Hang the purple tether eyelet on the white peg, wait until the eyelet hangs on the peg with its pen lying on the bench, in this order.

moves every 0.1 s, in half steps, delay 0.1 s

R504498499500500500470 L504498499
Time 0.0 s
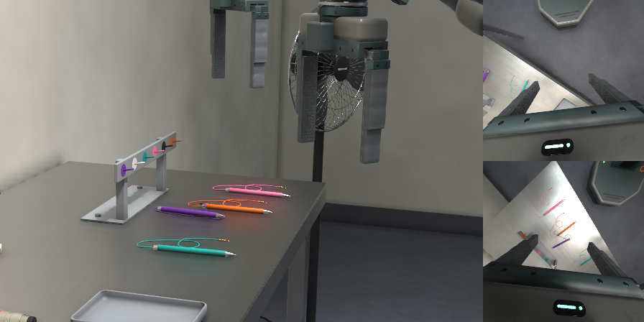C513 R504551612500600500551500414128e564473672 L538559509500600500551500414128e600505453

R502500500500502500500
R500504500500504502460
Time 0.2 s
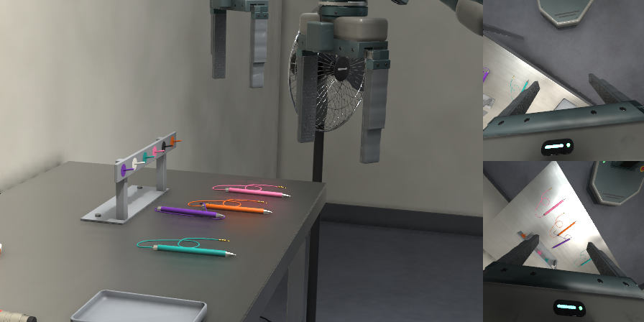C513 R504551612500600500551500414097e564473672 L538559509500600500551500414128e600505453

R498512500500508502471
R494522503499512504460
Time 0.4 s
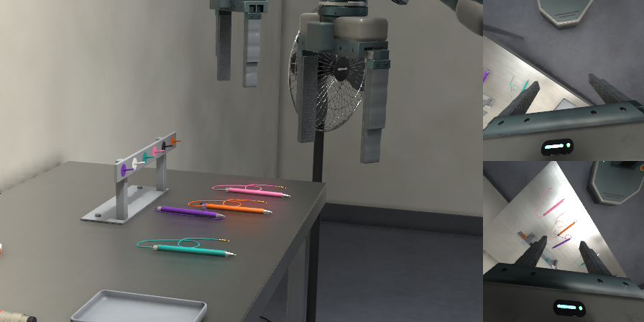C513 R503552612500600500548500413055e564473672 L538559509500600500551500414128e600505453

R491532505499518506470
R487540506497522508469
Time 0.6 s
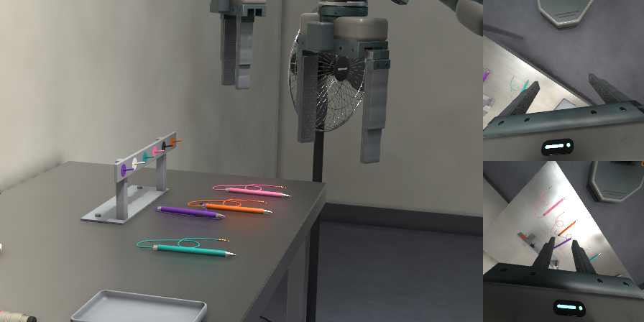C513 R502555612498600500545500411038e564474673 L538559509500600500551500414128e600505453

R487544506499526508500
R485544506497528508500
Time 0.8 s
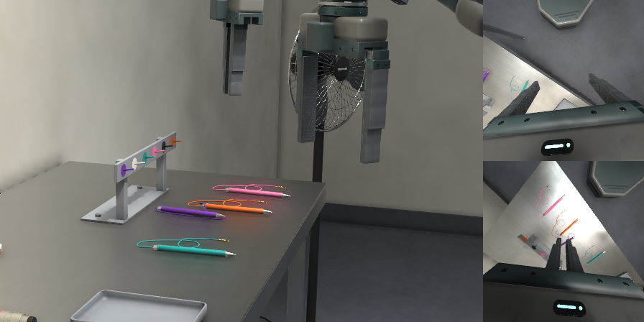C513 R501558613496600499539501408013e563476673 L538559509500600500551500414128e600505453

R485550506497528508500
R483558507497530508500
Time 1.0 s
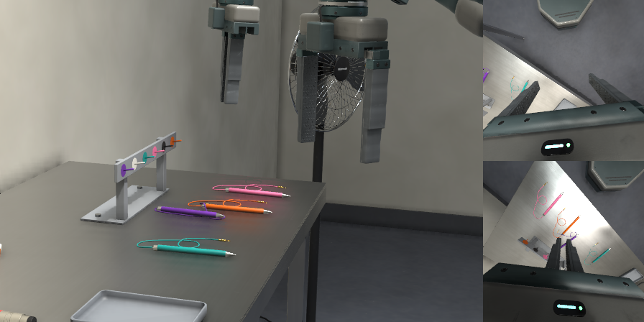C513 R499563614494600499531501405013e563477673 L538559509500600500551500414128e600505453

R483574509497532508500
R479588509498534510500
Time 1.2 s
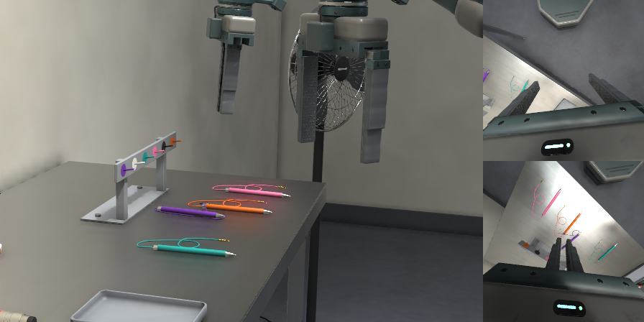C513 R498568614492600499522501402013e562479673 L538559509500600500551500414128e600505453

R477602509498536512500
R477610509498536512500
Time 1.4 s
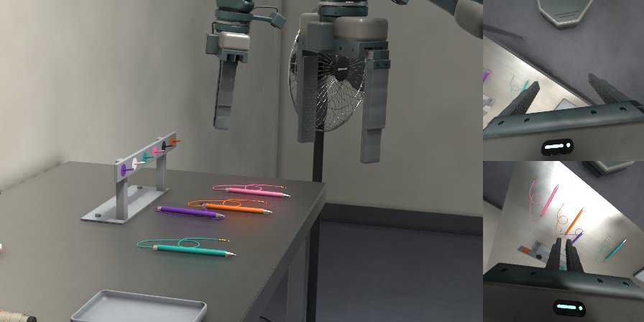C513 R496577615488599500512501401013e560481673 L538559509500600500551500414128e600505453

R479610509498534510500
R481606509497528508500
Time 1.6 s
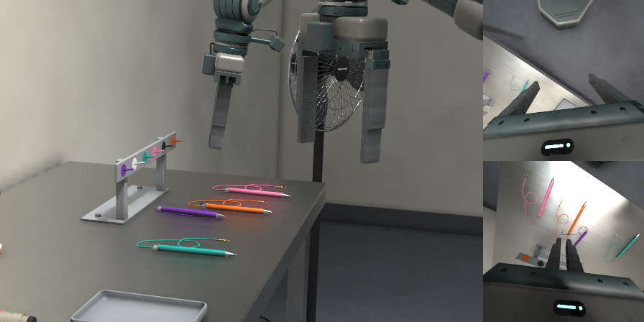C513 R493589616485599501499501400013e557483671 L538559509500600500551500414128e600505453

R483596507499518506500
R486582504499510504500
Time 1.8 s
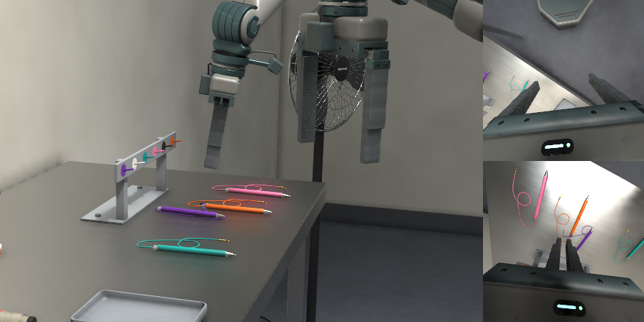C513 R492596617484599501494500400013e554486669 L538559509500600500551500414128e600505453

R490560501
R494540501
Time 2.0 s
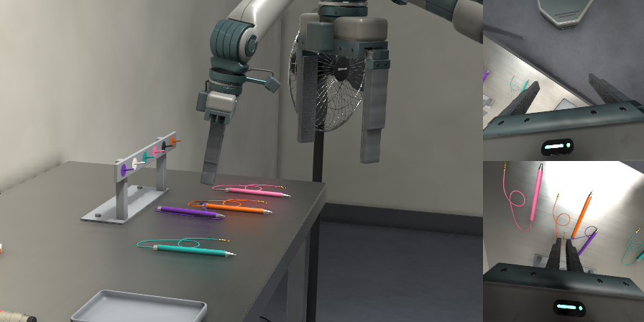C513 R490602617483599501492500400013e552488668 L538559509500600500551500414128e600505453

R498520498
R502508500
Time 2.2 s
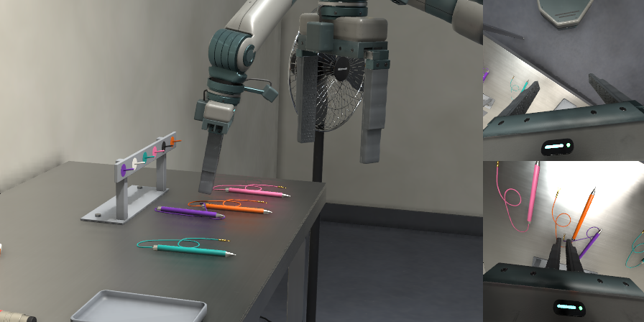C513 R490605617483599501492500400013e551490667 L538559509500600500551500414128e600505453

hold
hold
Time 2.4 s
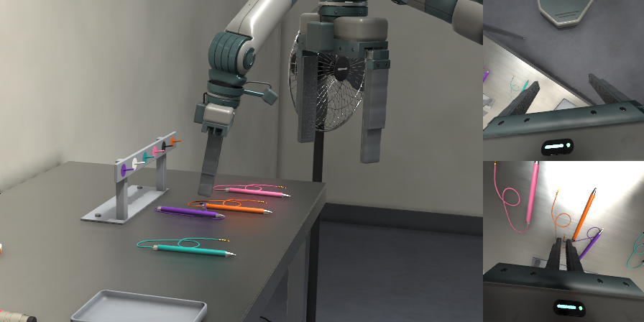C513 R490605617483599501492500400013e550490667 L538559509500600500551500414128e600505453

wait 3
R504494497
R506494497
hold
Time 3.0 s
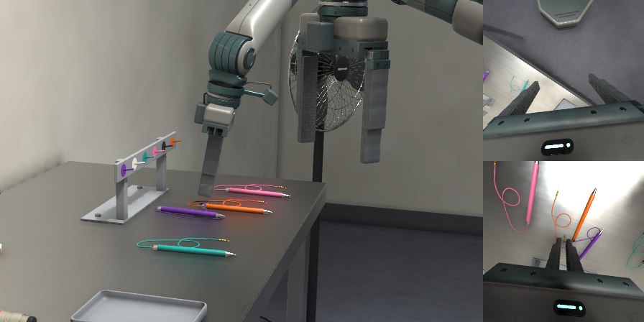C513 R490605617483599501492500400013e551490667 L538559509500600500551500414128e600505453

hold
hold
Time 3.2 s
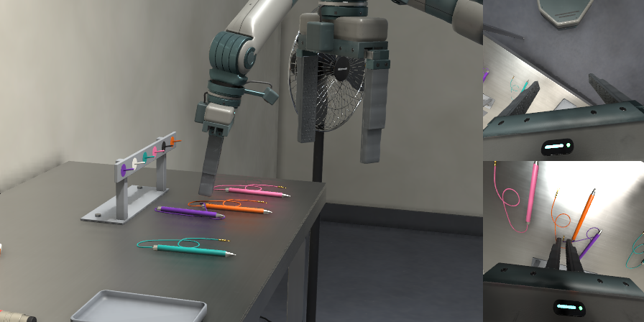C513 R490605617483599501493500400013e551490667 L538559509500600500551500414128e600505453

hold
R500500500
R498506500
R498510500500502500500
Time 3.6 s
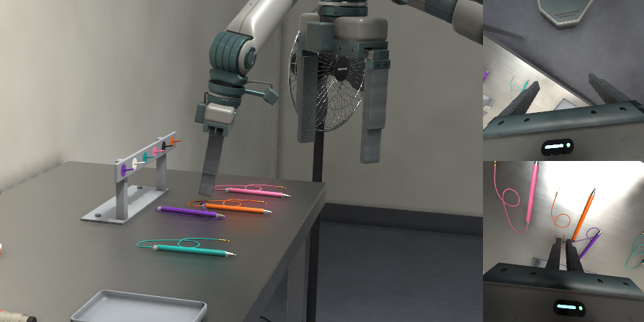C513 R490605617483599501493500400013e550490667 L538559509500600500551500414128e600505453

R498510500
R498510500502504502500
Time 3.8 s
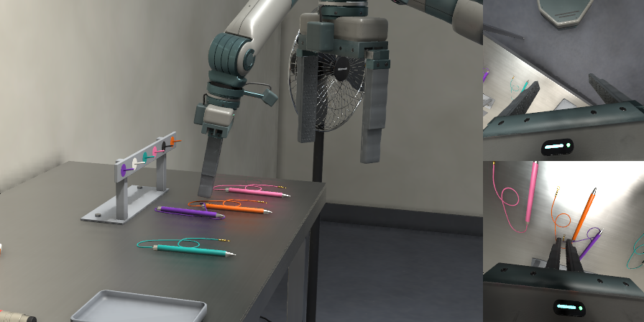C513 R490606617483599501492500400013e550490666 L538559509500600500551500414128e600505453

R498510500
R498512500
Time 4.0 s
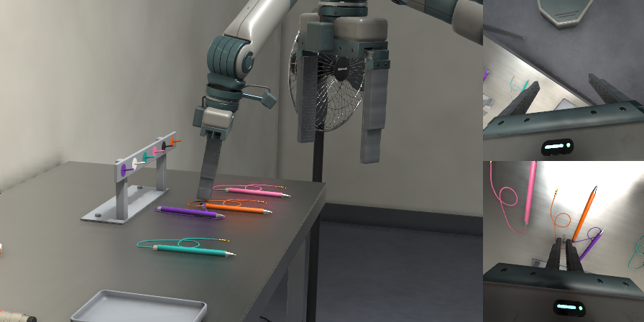C513 R489607617483598502491500400013e549490665 L538559509500600500551500414128e600505453

R500510500500500500500
R500508500
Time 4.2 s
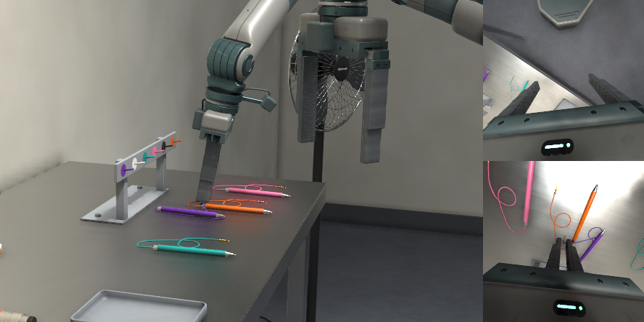C513 R489608617483598502491501400013e548491664 L538559509500600500551500414128e600505453

R502506502
R502504502
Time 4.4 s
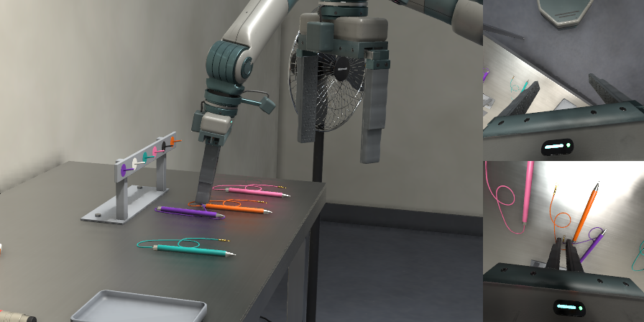C513 R489610617483598502491501400013e548491664 L538559509500600500551500414128e600505453

R502504500
R502504500
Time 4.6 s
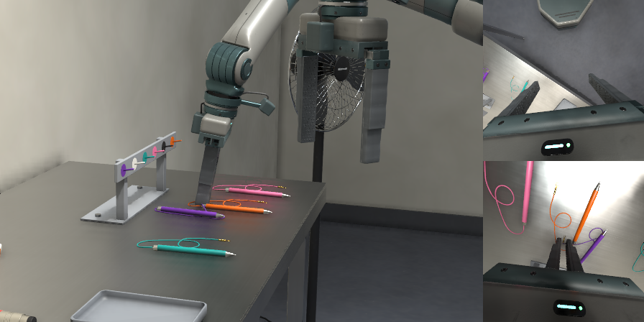C513 R489610617483598502491500400013e548491664 L538559509500600500551500414128e600505453

R502498500
hold
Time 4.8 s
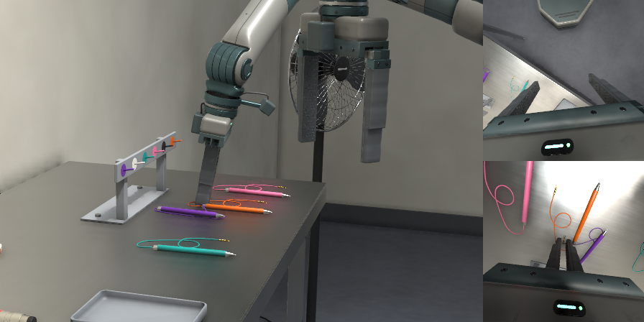C513 R489610617483598502491500400012e548491664 L538559509500600500551500414128e600505453

hold
hold
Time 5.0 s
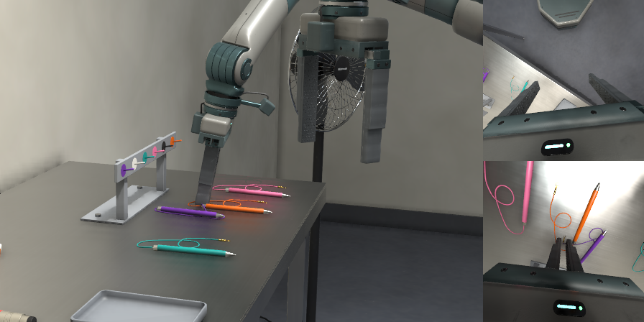C513 R488610617483599502491500400013e548491664 L538559509500600500551500414128e600505453

hold
hold
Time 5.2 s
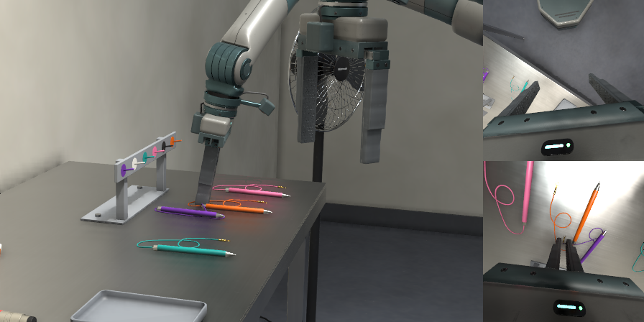C513 R488610617483598502491500400013e548491664 L538559509500600500551500414128e600505453

R504498499500500500487
hold
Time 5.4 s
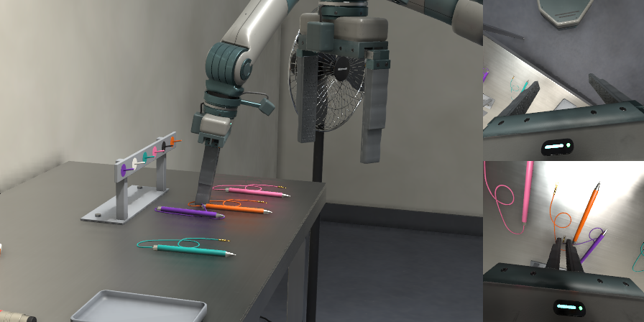C513 R488609617483598502491500400000e548491664 L538559509500600500551500414128e600505453

hold
hold
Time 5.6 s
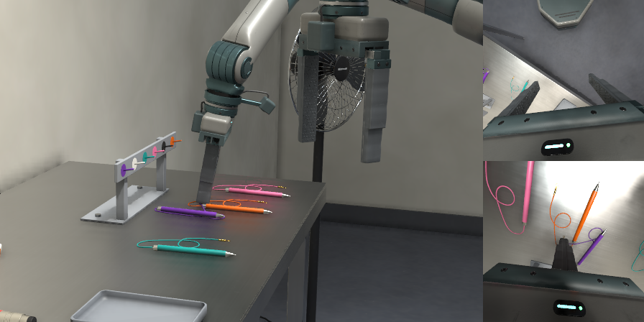C513 R489609617483599502491500400000e548491664 L538559509500600500551500414128e600505453

R500502502
hold
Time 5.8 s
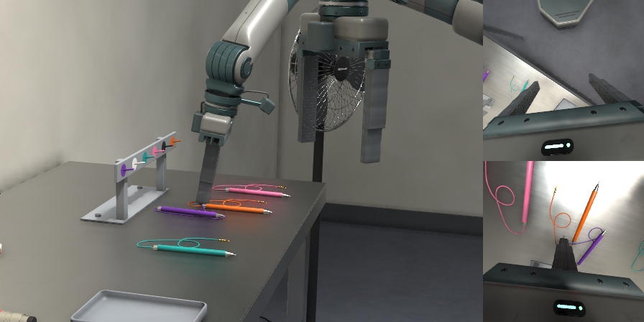C513 R489609617483599502491500400000e548491664 L538559509500600500551500414128e600505453

hold
R502502500500500502500
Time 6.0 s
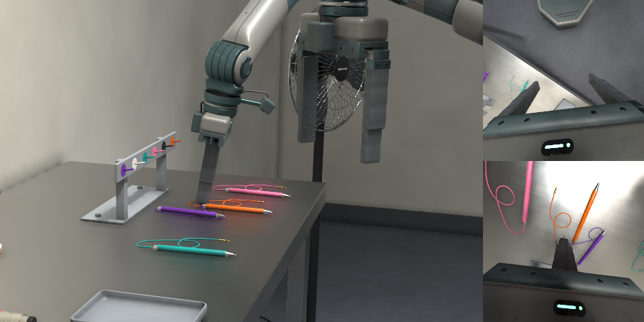C513 R489609617483599502491500400000e548491664 L538559509500600500551500414128e600505453

hold
hold
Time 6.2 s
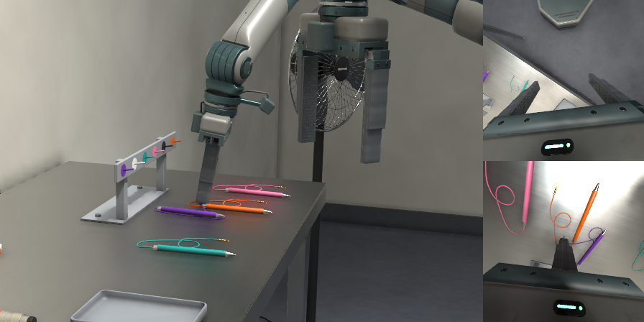C513 R489609617483598502491500400000e548491664 L538559509500600500551500414128e600505453

hold
R502502502
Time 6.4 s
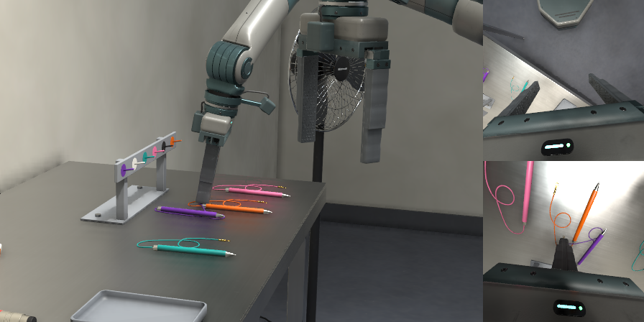C513 R489609617483598502491500400000e548491664 L538559509500600500551500414128e600505453

R502502502500500500514
R502500502500500500507
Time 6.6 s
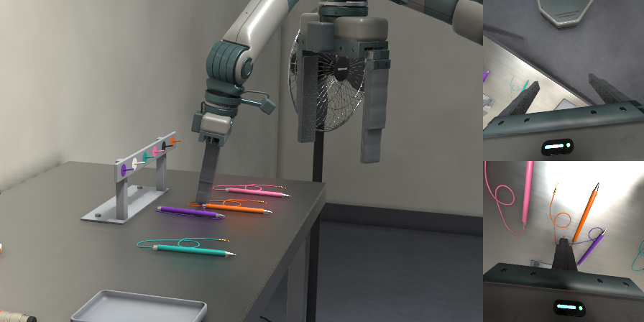C513 R489609617483598502491500400012e548491664 L538559509500600500551500414128e600505453

R503500504
R502490500501500504509
